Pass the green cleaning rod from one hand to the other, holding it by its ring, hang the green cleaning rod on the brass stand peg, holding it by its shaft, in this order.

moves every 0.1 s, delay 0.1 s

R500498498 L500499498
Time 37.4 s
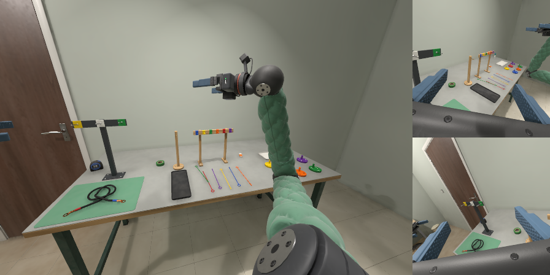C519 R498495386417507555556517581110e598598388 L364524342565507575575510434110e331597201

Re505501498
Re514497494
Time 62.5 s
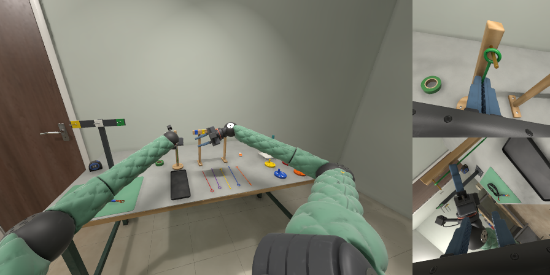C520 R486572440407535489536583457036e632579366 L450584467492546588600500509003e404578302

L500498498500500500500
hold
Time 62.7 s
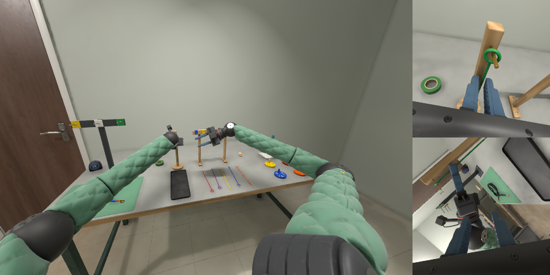C520 R486572440407535489536583457036e632579366 L450584466492546589600500509021e404578302

L501498496
L501498488499500500500
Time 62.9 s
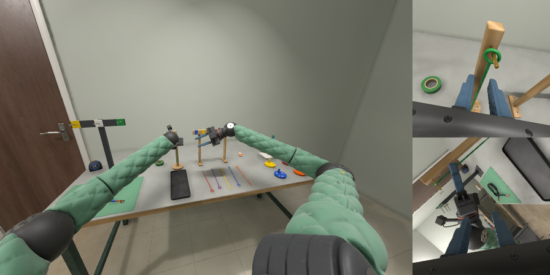C520 R486572440407535489536583457036e632579366 L450584466492546588600500509024e404578302

L502495478
L502487468
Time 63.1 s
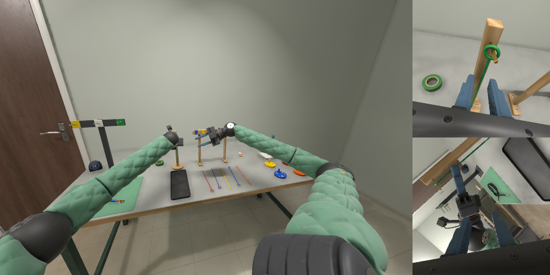C520 R486572440407535489536583457036e632579366 L450584462492547588600500509024e400579300

L503480464
L503476465
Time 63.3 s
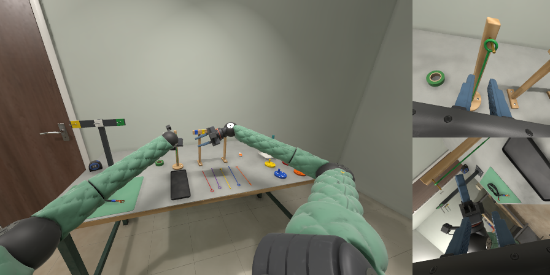C520 R486572440407535489536583457036e632579366 L451581457492547588600500509024e398580299

L503477472
L502481479
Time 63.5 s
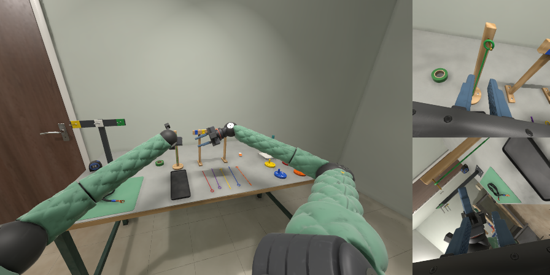C520 R486572440407535489536583457036e632580367 L452575449492547588600500509024e391579296

L501486485
L501492492
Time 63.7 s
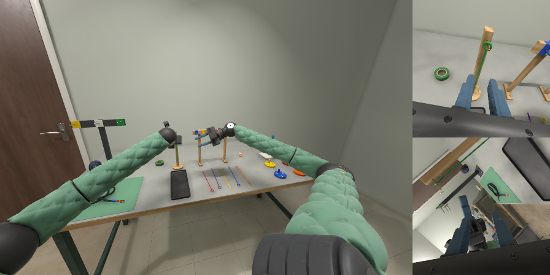C520 R486572440407535489536583457036e632579367 L452573446492547588600500509024e389578295

L501495497
hold
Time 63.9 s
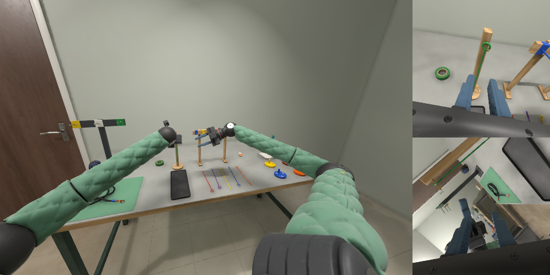C520 R486572440407535489536583457036e632579367 L452572446492547588600500509024e389577294

hold
L500498498
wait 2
L500497498
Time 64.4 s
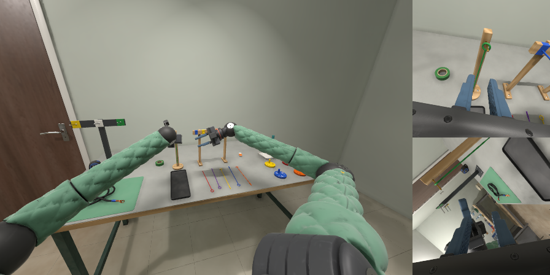C520 R486572440407535489536583457036e632580366 L452572446492547588600500509024e389577294

hold
hold
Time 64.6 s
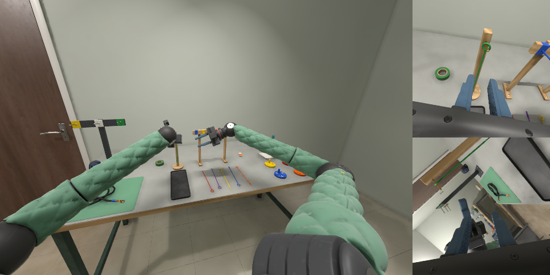C520 R486572440407535489536583457036e632580366 L452572446492547588600500509024e388577294

hold
hold
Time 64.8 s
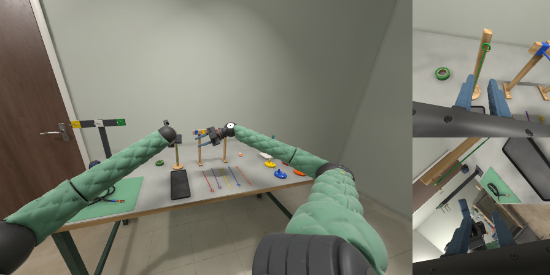C520 R486572440407535489536583457036e632580366 L452572446492547588600500509024e388577294

hold
hold
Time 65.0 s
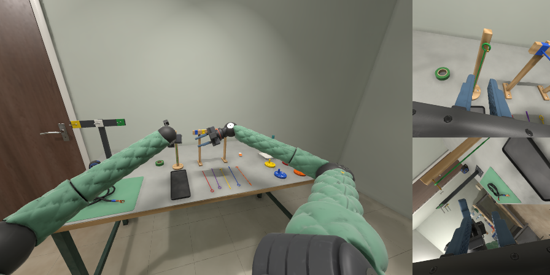C520 R486572440407535489536583457036e632580366 L452572446492547588600500509024e388577294

hold
hold
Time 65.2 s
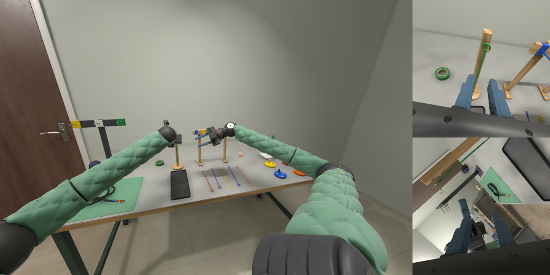C520 R486572440407535489536583457036e632580366 L452572446492547588600500509024e388577294

hold
hold
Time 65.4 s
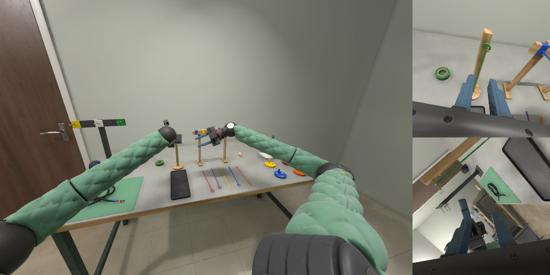C520 R486572440407535489536583457036e632580366 L452572446492547588600500509024e388577294

done
